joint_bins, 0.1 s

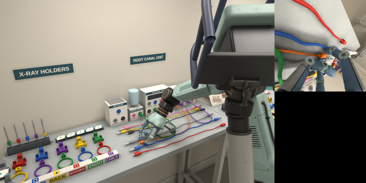R joints -8 4 104 41 61 -104, 444 207 10, -1 60 -80, -1 80 60, 30, tips 0 29 102, 18 10 147, -18 10 146. Torso joints 20. Base. Camera -197 583 553, 83 -44 -36, -47 -88 -2

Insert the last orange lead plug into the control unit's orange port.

128 128 128 128 128 128 13 128 128 128 124 126 125 132 126 125 128 128 128 128
